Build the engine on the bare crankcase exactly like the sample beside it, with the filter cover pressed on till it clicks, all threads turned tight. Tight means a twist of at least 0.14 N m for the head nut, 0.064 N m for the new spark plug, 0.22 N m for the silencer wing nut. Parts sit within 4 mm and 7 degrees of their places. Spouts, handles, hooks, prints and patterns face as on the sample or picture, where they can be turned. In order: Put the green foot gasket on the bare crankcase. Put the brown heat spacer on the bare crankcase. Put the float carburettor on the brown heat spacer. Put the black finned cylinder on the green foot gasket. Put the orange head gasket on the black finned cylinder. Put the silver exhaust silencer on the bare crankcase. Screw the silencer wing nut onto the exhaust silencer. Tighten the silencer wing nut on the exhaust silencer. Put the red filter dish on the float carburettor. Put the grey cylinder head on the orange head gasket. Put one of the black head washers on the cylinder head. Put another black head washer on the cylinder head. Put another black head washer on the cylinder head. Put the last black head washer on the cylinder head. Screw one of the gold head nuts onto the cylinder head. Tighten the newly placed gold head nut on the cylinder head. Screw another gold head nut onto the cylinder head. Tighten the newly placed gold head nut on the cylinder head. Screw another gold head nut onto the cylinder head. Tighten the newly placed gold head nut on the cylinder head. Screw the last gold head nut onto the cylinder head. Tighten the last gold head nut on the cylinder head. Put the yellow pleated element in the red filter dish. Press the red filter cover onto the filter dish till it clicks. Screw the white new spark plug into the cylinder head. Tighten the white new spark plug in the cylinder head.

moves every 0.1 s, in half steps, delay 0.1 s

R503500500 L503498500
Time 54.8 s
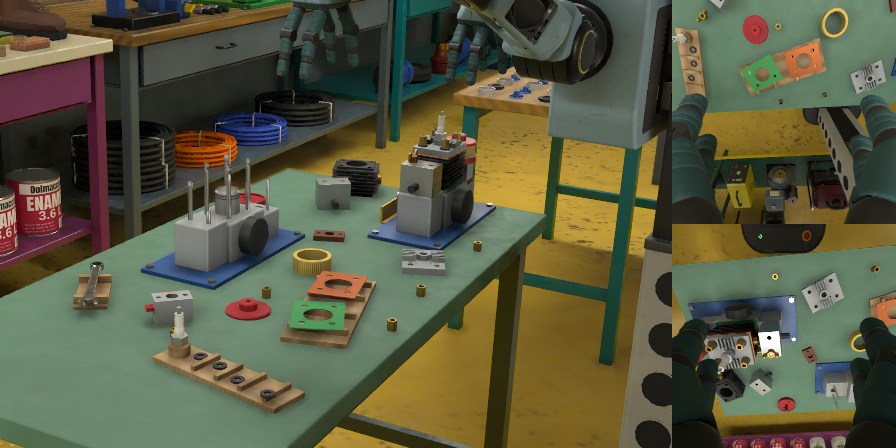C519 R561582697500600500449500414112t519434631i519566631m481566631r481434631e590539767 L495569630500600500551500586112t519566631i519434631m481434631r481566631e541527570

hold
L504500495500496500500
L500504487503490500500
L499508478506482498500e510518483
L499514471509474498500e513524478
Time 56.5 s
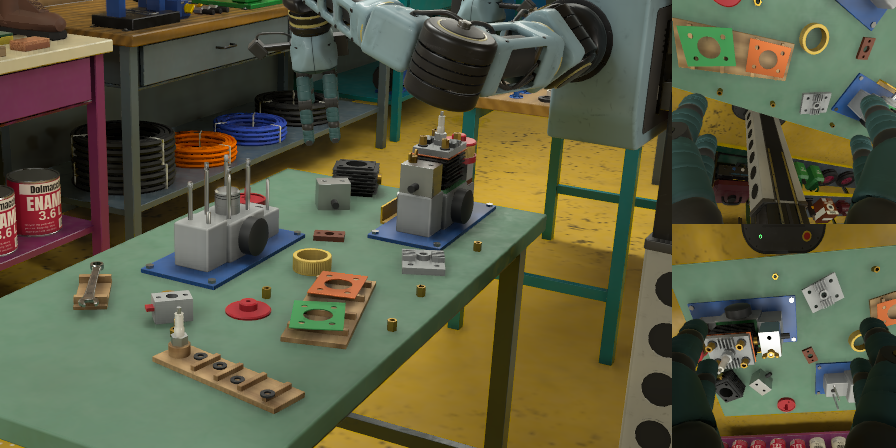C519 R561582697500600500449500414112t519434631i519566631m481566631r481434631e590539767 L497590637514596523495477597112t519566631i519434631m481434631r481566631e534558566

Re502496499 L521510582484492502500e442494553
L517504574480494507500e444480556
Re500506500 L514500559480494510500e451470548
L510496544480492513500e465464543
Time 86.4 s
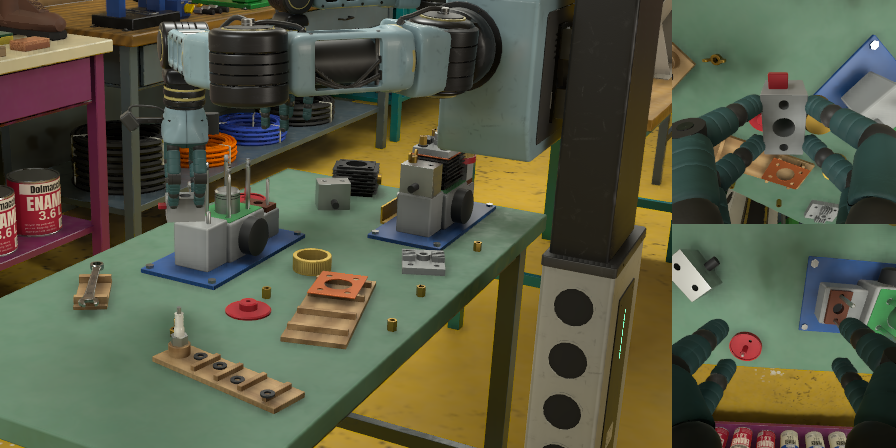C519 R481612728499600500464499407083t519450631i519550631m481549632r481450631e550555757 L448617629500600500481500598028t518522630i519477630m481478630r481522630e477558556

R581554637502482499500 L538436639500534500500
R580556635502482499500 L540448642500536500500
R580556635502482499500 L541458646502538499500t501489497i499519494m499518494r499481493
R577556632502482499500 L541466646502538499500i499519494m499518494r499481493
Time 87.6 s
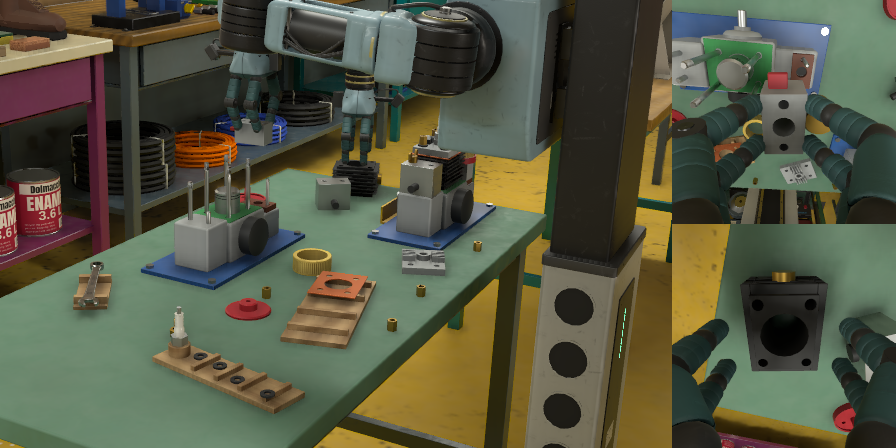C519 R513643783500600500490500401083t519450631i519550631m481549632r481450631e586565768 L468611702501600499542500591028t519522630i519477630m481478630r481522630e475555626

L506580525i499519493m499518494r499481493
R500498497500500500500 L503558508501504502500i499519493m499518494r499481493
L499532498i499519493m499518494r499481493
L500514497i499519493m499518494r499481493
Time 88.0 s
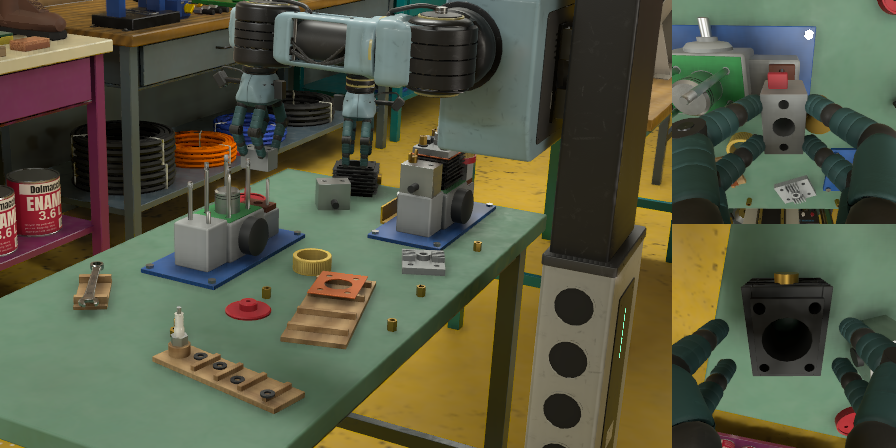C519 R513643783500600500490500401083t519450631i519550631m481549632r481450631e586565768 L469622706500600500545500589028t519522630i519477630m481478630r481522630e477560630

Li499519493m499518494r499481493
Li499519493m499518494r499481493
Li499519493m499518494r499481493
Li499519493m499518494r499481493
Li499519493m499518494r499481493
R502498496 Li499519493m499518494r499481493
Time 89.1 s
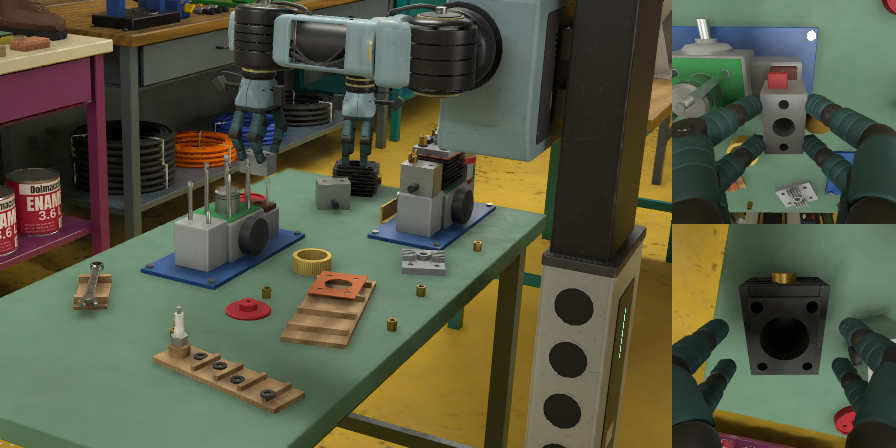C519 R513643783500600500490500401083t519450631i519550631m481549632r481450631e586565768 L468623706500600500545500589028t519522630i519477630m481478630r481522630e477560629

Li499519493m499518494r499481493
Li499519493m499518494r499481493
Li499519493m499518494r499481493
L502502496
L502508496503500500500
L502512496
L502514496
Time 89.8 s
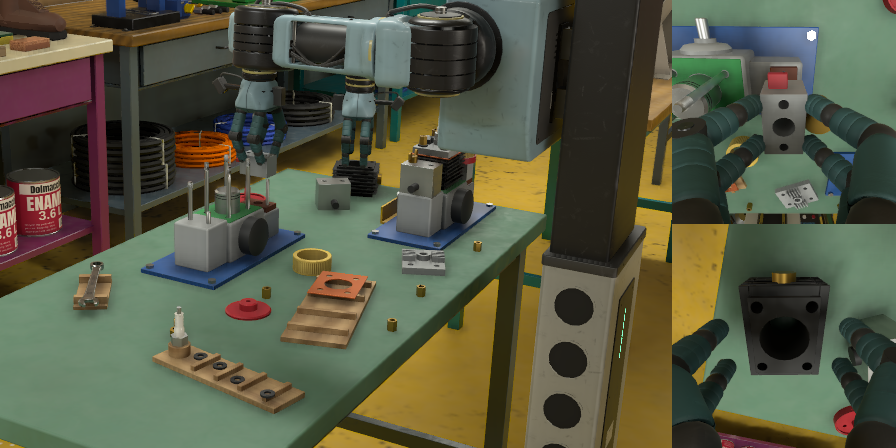C519 R513643783500600500490500401083t519450631i519550631m481549632r481450631e585565768 L468624705500600501546500589028t519522630i519477630m481478630r481522630e476561629

L500512497
L500510497
hold
hold
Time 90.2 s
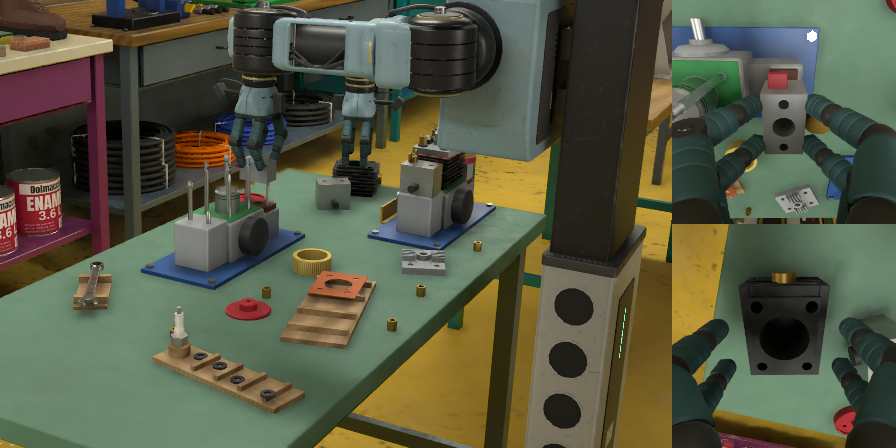C519 R513643783500600500490500401083t519450631i519550631m481549632r481450631e585565768 L468626705500600501545499589028t519522630i519477630m481478630r481522630e477562629

hold
R502506496 L502506496
R502516496e490498500 L502516496
R502528496 L502530496
R500534497 L502538499
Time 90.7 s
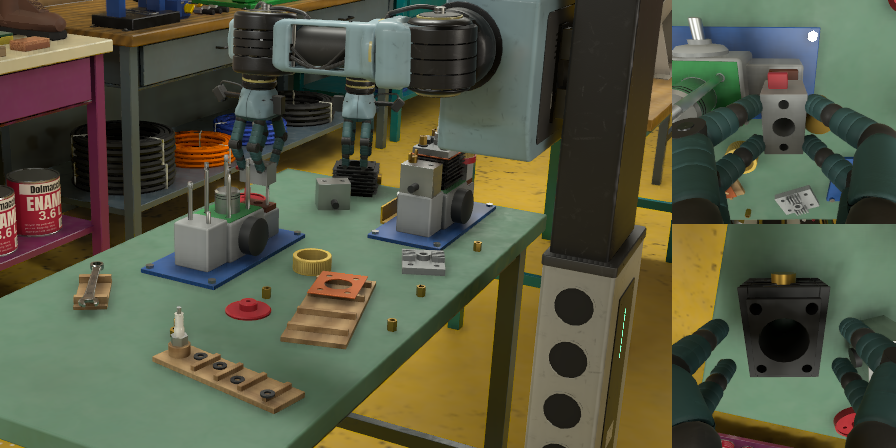C519 R513644783500600500490500401083t519450631i519550631m481549632r481450631e585566768 L468628705500600501545499589028t519522630i519477630m481478630r481522630e477563629

R502532499 L502540499
R500526497 L503536498
L502528496
R502506496 L502520496
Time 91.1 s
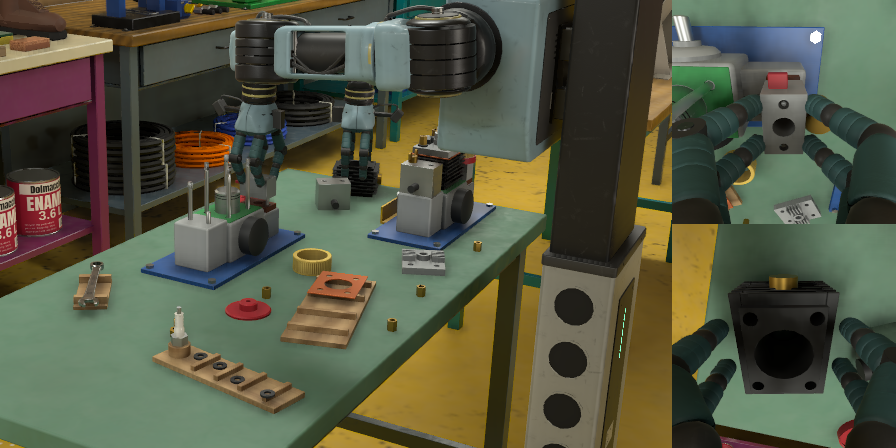C519 R513650783500600499490499401083t519450631i519550631m481549632r481450631e583567768 L468634706500600501545499589028t519522630i519477630m481478630r481522630e477566630

hold
hold
hold
Rt500505500i500496499m500497499r500505500 L500500497t500492498i499515495m499514496r499485495
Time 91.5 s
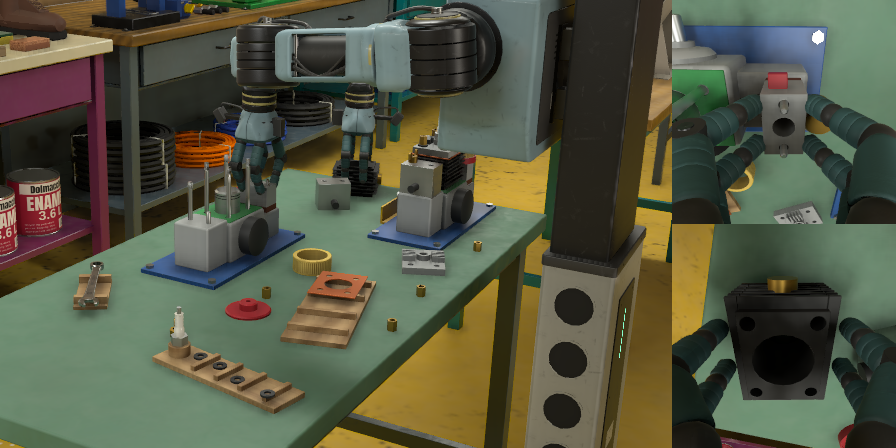C519 R513651782500600500490500401083t519450631i519550631m481549632r481450631e583567768 L468637706500600501545499589028t519522630i519477630m481478630r481522630e478567630

Lt500497500i500505499m500505499r500495499
Rt500505500i500496500m500496500r500505500 Lt500501500i500499500m500499500r500501500
Rt500505500i500495500m500495500r500505500 Lt500503500i500497500m500497500r500503500
Rt500505500i500494500m500495500r500505500 Lt500504500i500496500m500496500r500504500
Rt500505500m500495500r500505500 Lr500503500
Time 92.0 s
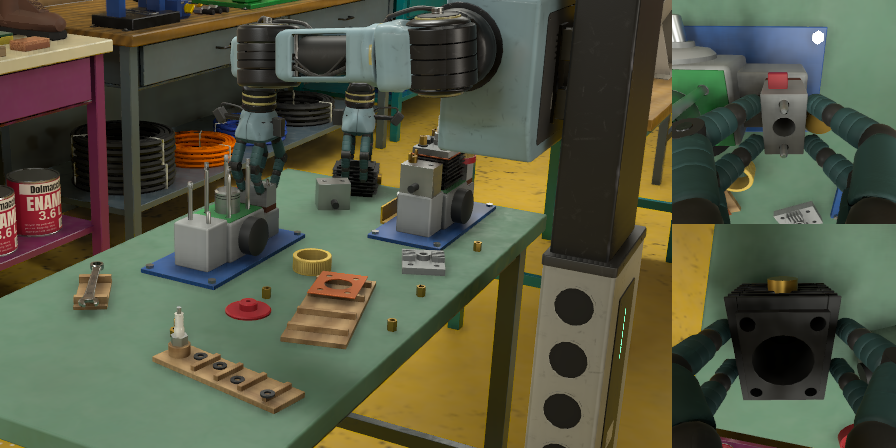C519 R513651782500600500490500401074t519456631i519546631m481546631r481455631e583567768 L468637706500600501546499589032t519524630i519476631m481476630r481524631e478567630

Rt500500501i500495500m500495500r500501500 Lt500502500
Rt500503500i500495500r500505500 Lr500502500
Rt500511499i500484499m500485499r500516499 Lt500502500r500502500
Rt500519498i500475497m500476497r500527497 Lr500503500
Rt500521497i500471495m500472495r500530495
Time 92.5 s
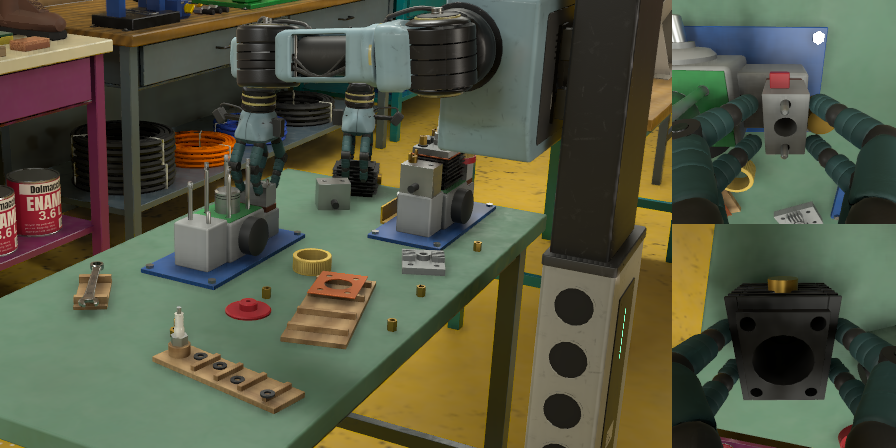C519 R513651782500600500490500401067t519458631i519542631m481542631r481458631e583567768 L468637705500600501545499589038t520527630i519473631m481473630r481526630e478567630

Rm500472495
Rt500519497i500471495
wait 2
L503490498r500503501
L503480498
L502460496
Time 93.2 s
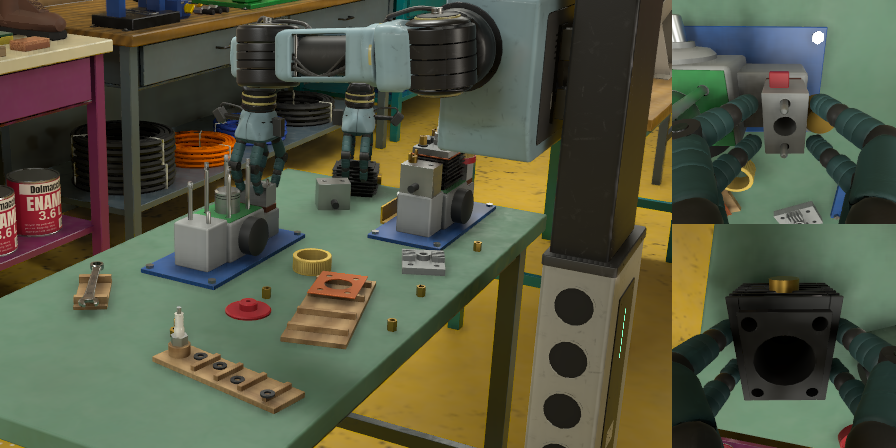C519 R513651782500600500490499401066t519460631i519542631m481541631r481459631e583567768 L468637706500600501546499589038t520527630i519473631m481473630r481528631e478567630

R500496497 L499444496i500499500m500499500
R500490497 L500432497t499501501m500498501
R500482497 L500430497
R500468497 L502440496i500499501
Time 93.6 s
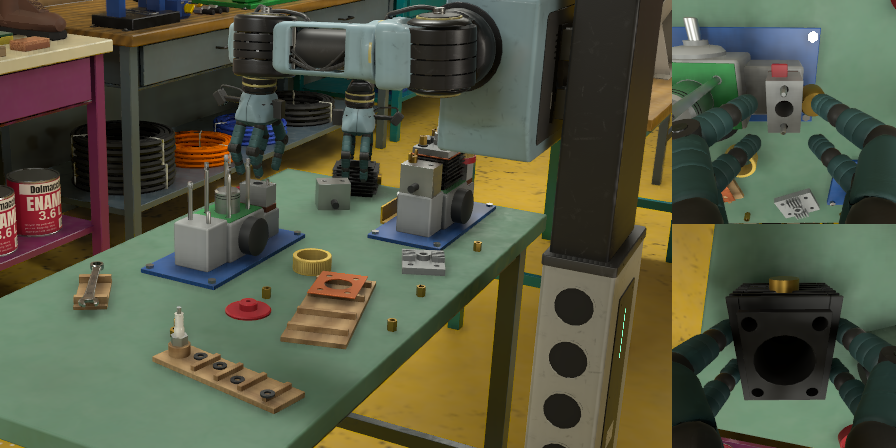C519 R513651782500600499490499401066t519460631i519542631m481541631r481459631e583567768 L468628706500600501546499589040t519528631i519472631m481472631r481529631e477564629

R500458497 L502456496
R502458496 L502476496
R502462496 L502488496
R502474499
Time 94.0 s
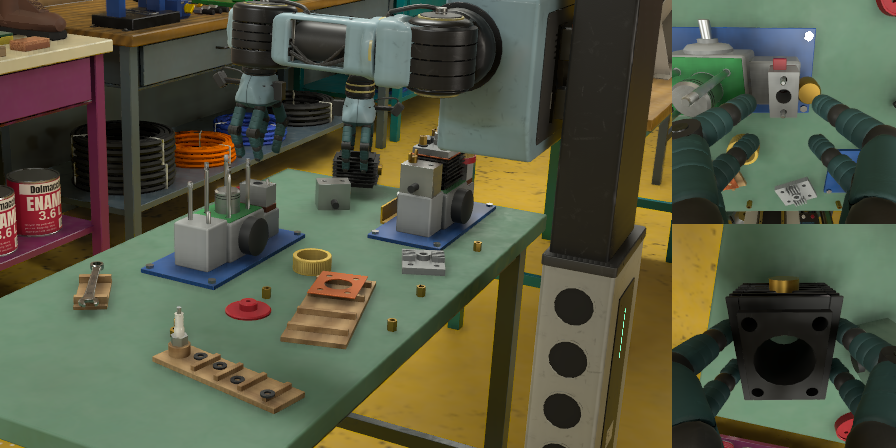C519 R513645782500600500490500401066t519460631i519542631m481541631r481459631e585565768 L468621706500600501545499589041t519529631i519471631m481471631r481529631e476560628

hold
R500492497
hold
hold
R500482493502502499500 L501488492
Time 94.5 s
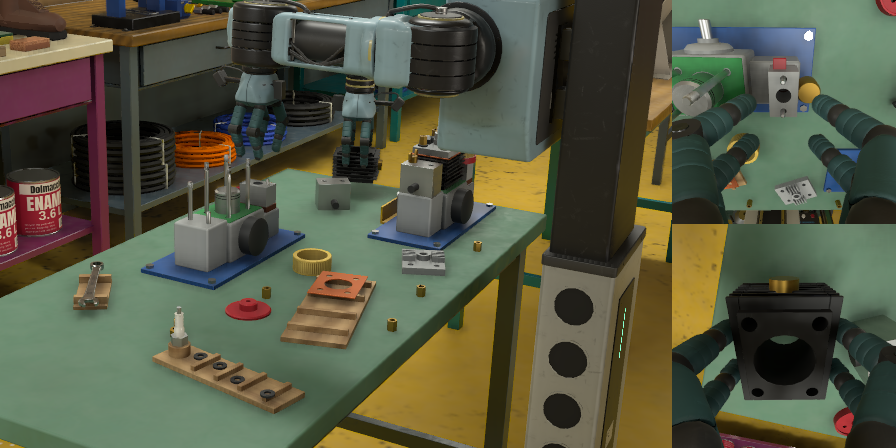C519 R513643783500600500490500401066t519460631i519542631m481541631r481459631e585565768 L468621706500600501545499589041t519529631i519471631m481471631r481529631e476559628

R496470488502504499500 L499476486
R487450470500516500500 L498458464
R475436446500528500500 L495448439
R458428416500544500500 L492442404e464464415
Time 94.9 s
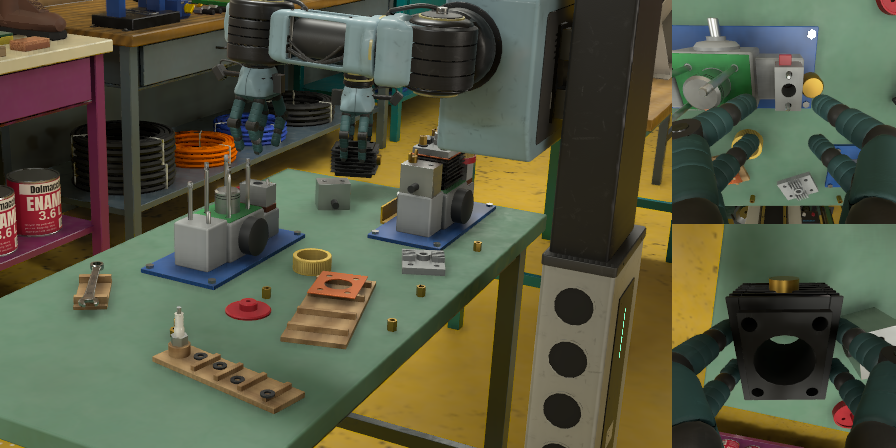C519 R512639780500600500485500401066t519460631i519542631m481541631r481459631e585564768 L468616703500600501546499589041t519529631i519471631m481471631r481529631e475558626

R443430393500556500500 L489446377499500498500
R434434377500564500500 L487450361
R432438371500568500500e426484490 L486458353
R431442369500570500500 L487460351
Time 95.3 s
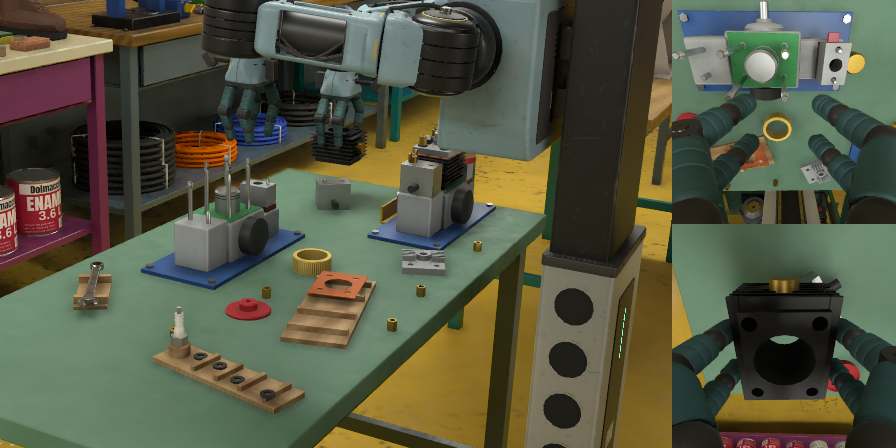C519 R501627760500600500450500413066t519460631i519542631m481541631r481459631e576561767 L465607681500600502546499589041t519529631i519471631m481471631r481529631e468552603

R432442371500572500500 L488462350
R433444368498572501500 L488462350
R433444368498572501500 L487462348
R433444368498572501500e398480453 L487464348e537492368
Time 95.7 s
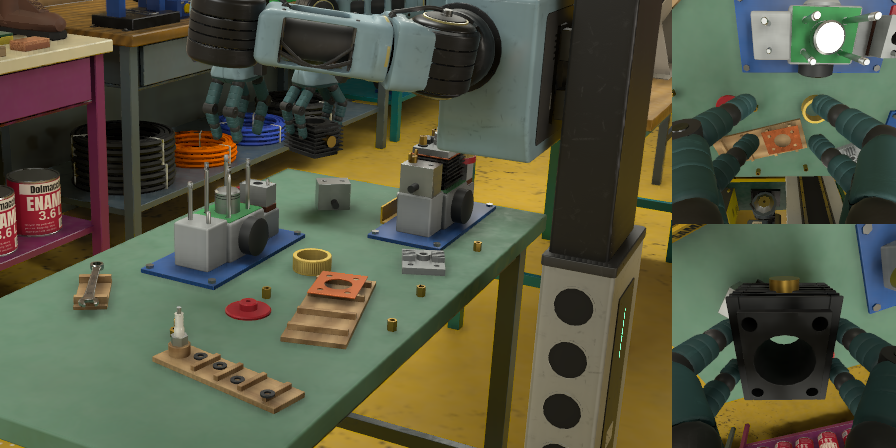C519 R489618739500600500419501441066t519460631i519542631m481541631r481459631e561559763 L462601656500600502546499589041t519529631i519471632m481471631r481529631e469551579

R431444369498572501500e400478445 L487472351
R431444369500570503500e400476435 L490488366
R434444370501570502500e401476424 L493504386
R434446370501570502500e407476414 L496518424
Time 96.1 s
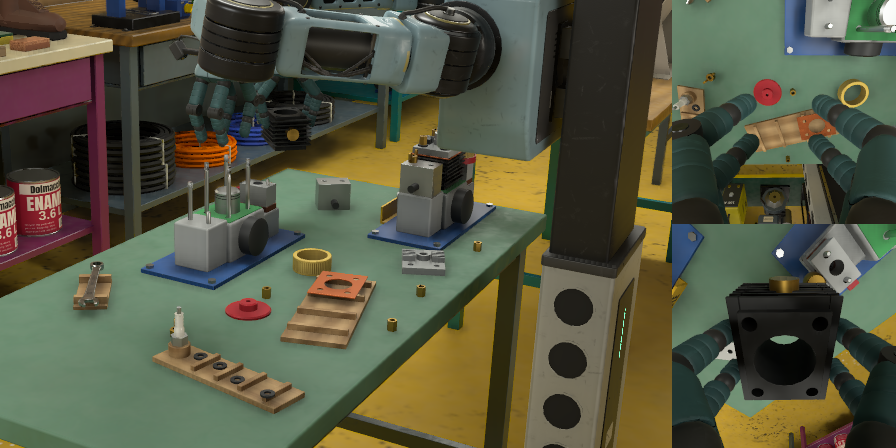C519 R478611720501600500403501474066t519460631i519542631m481541631r481459631e548556756 L460597636500600502546499589041t519529631i519471632m481471631r481529631e475550562

R432448371500572503500e408474402 L497524455497500500500
R432456371500572503500e416478393 L500518480
R433466373500572503500e424482384
R443486386500564503500e438492389
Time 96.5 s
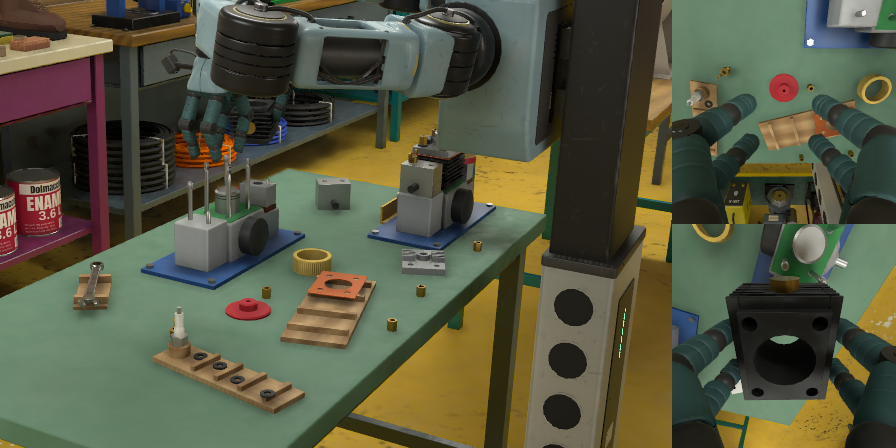C519 R465603699501600501401501515066t519460631i519542631m481541631r481459631e532552741 L459601628500600501546499589041t519529631i519471632m481471631r481529631e479552554

R453506406500552503500e453506403
R469522438500534503500e470514433
R485526469500518503500e487516465
R496520491500508503500e495510486
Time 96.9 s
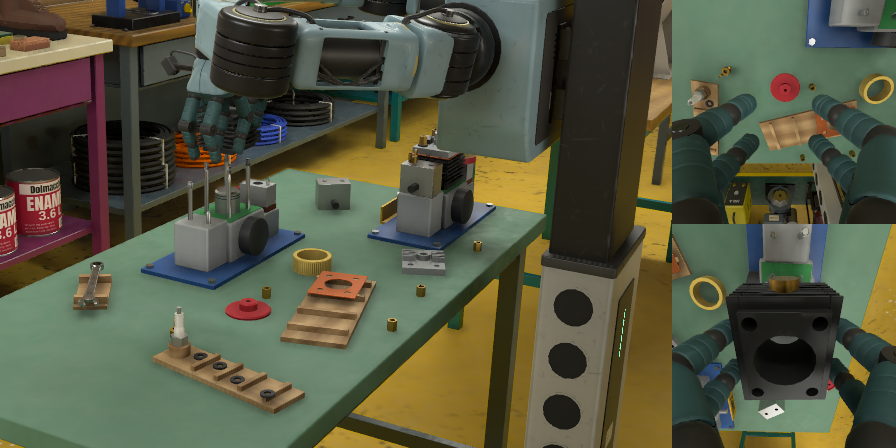C519 R457604683501600501409500543066t519460631i519542631m481541631r481459631e523552724 L459601627500600501546499589041t519529631i519471632m481471631r481529631e479553554

Re500506497
R504500502 L504498502
hold
hold
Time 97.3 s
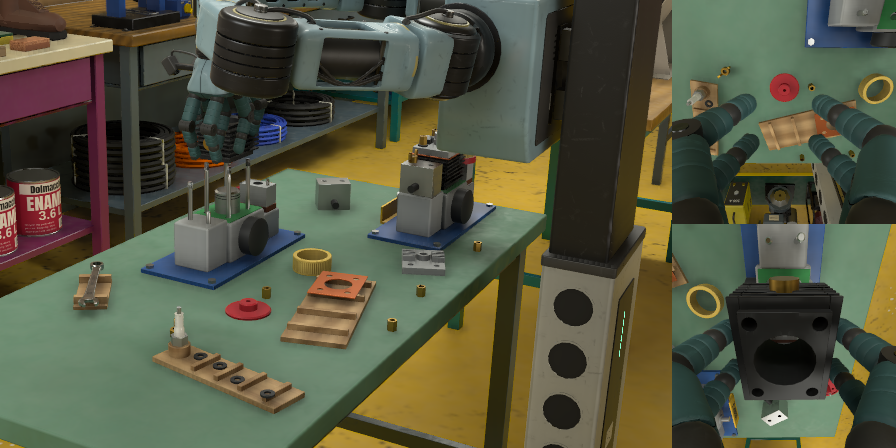C519 R457607683500600501411500545066t519460631i519542631m481541631r481459631e522553723 L459601628500600500546500589041t519529631i519471632m481471631r481529631e479553554

hold
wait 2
R505496504 L505498504
R506496505 L506498505
hold
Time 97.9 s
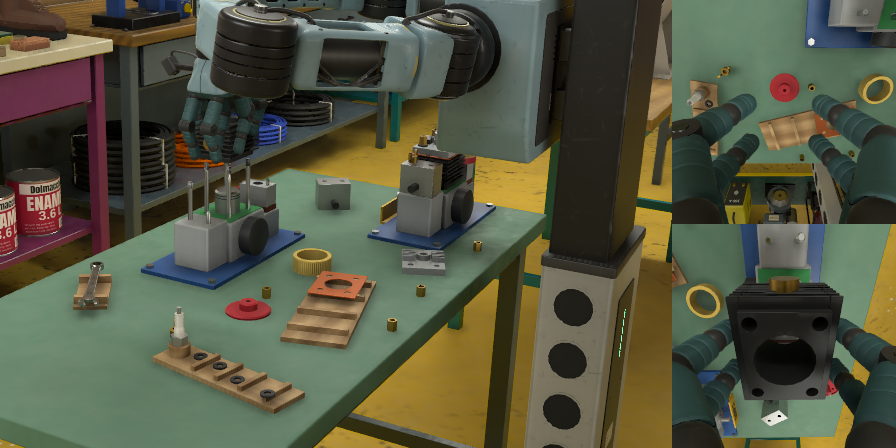C519 R457607683500600501410499545066t519460631i519542631m481541631r481459631e522553723 L459601628500600500545499589041t519529631i519471632m481471631r481529631e479553554

hold
hold
hold
R504498499
R504504499
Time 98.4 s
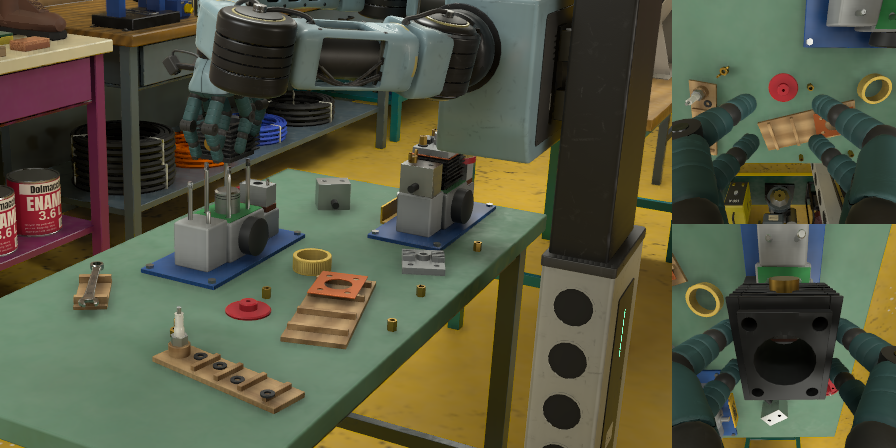C519 R457607683500600501410499545066t519460631i519542631m481541631r481459631e523553724 L459601628500600500546499589041t519529631i519471632m481471631r481529631e479553554

R504508499
R506510501
R504510502
R504510502
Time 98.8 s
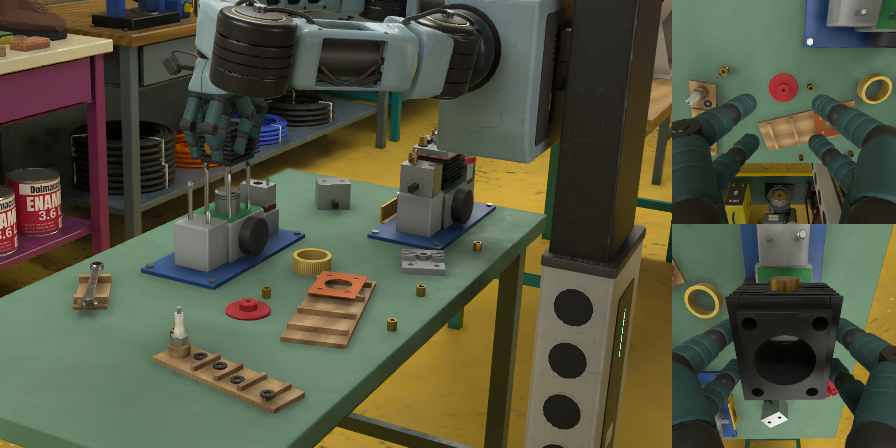C519 R457609683500600501410499545066t519460631i519542631m481541631r481459631e523554724 L459601628500600500546499589041t519529631i519471632m481471631r481529631e479553554

hold
hold
R504496499
hold
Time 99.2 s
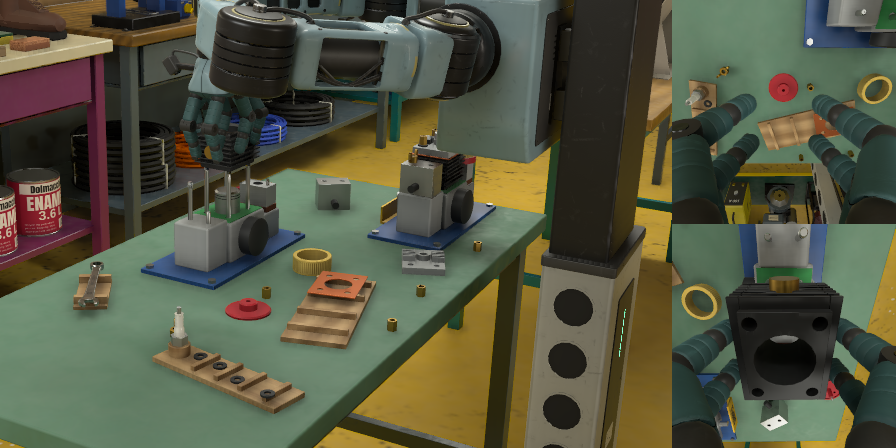C519 R457611683500600501410499545066t519460631i519542631m481541631r481459631e523555724 L459601628500600501546499589041t519529631i519471632m481471631r481529631e479553554

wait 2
R504504502
R504516502
R504530502
R503538500
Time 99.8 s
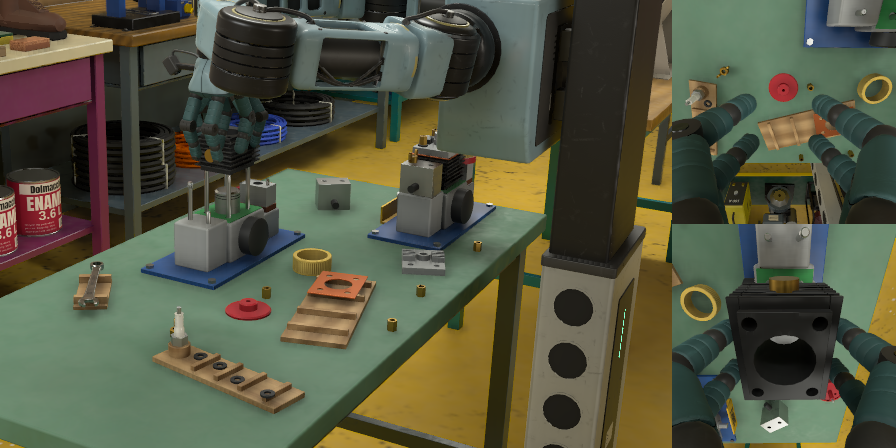C519 R457613683500600501410500545066t519460631i519542631m481541631r481459631e523556724 L459601628500600501546499589041t519529631i519471632m481471631r481529631e479553554

R503544500500500500500
R504546499
R506546501e499520496
R506546501e498518494
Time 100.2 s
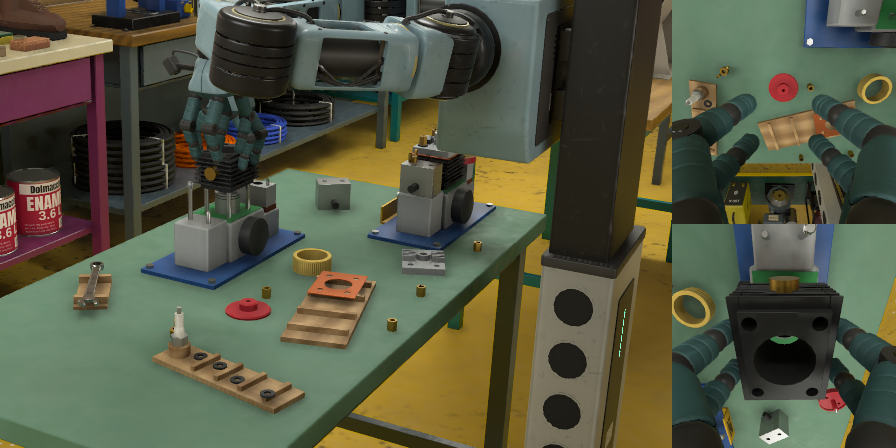C519 R457621683500600501410500545066t519460631i519542631m481541631r481459631e522560723 L459601628500600501546499589041t519529631i519471632m481471631r481529631e479553554

R504542502e496518491
R503540500e500520493
R503530500e496516491
R504520499
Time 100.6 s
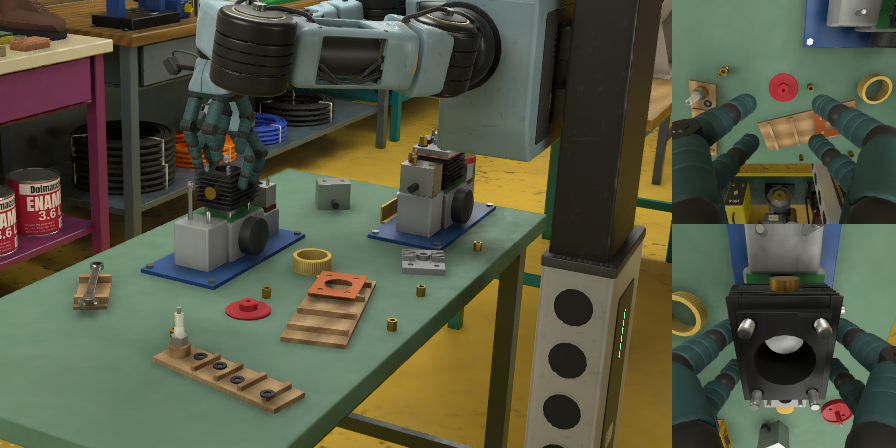C519 R457629683500600501410500545066t519460631i519542631m481541631r481459631e522563723 L459601628500600500546499589041t519529631i519471632m481471631r481529631e479552554

R504508499
hold
hold
R504496502
hold
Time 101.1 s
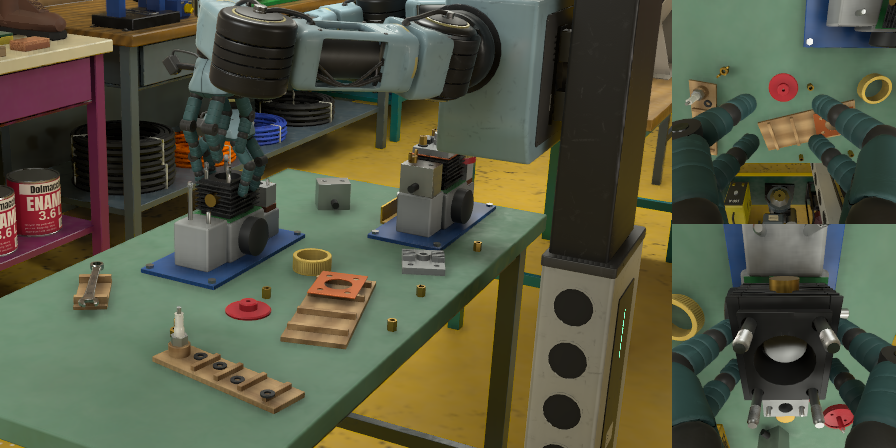C519 R457631683500600501410500545066t519460631i519542631m481541631r481459631e522564722 L459601628500600501546499589041t519529631i519471632m481471631r481529631e479553554

hold
R503500500t500509500i500485499m500485499r500514499
Rt500499500i500499500m500499500r500499500
Rt500498500i500502500m500502500r500498500
Rt500496500i500504500m500504500r500496500
Rt500493500i500507500m500507500r500493500
Rt500493500i500507500m500507500
R504498502t500496500i500504500m500504500r500496500
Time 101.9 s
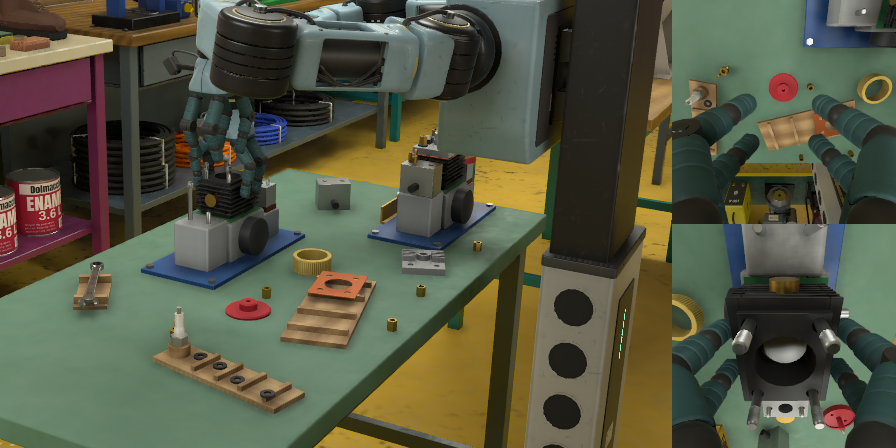C519 R457631683500600501410500545077t519453631i519547631m481547631r481454631e522564722 L459601628500600501546499589041t519529631i519471632m481471631r481529631e479553554

Ri500501500m500501500
R504492502i500499500
R503484500
R503466500
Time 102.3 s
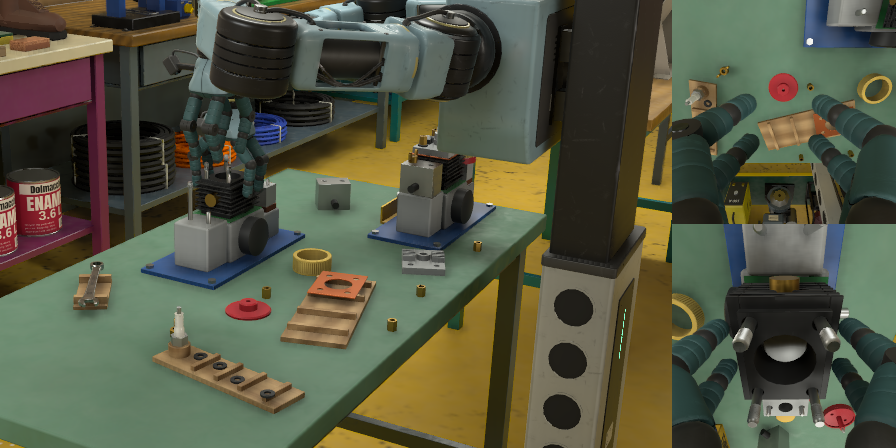C519 R457631683500600501410500545082t519451631i519549631m481549631r481451631e522564722 L459601628500600500546499589041t519529631i519471632m481471631r481529631e479553554

R503444500
R503426500
R503416500
R504422502
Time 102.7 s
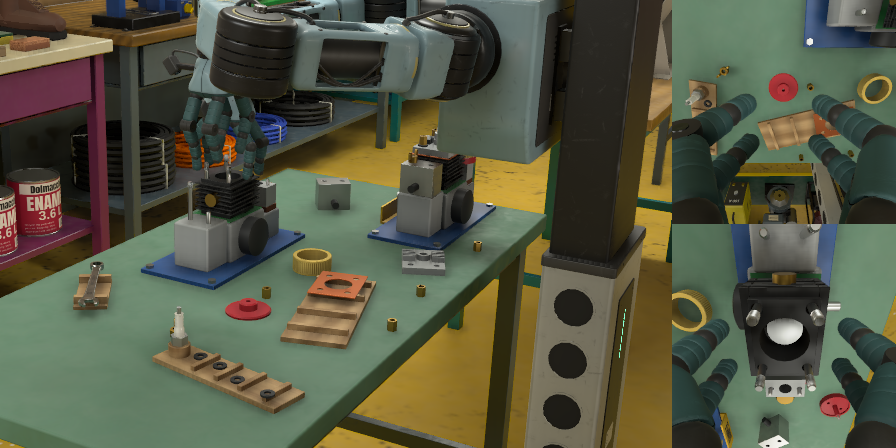C519 R457622683500600501410500544082t519451631i519549631m481549631r481451631e522561723 L459601628500600501546499589041t519529631i519471632m481471631r481529631e479553554

R504440502
R504462502
R503480500
hold
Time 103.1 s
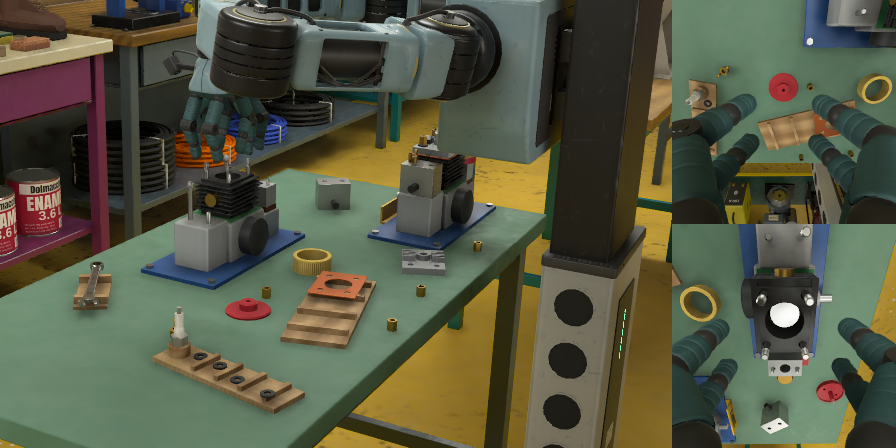C519 R457612683500600501410500545082t519451631i519549631m481549631r481451631e522556724 L459601628500600501546499589041t519529631i519471632m481471631r481529631e479553554

hold
hold
B500500501
B500499511
B500498529
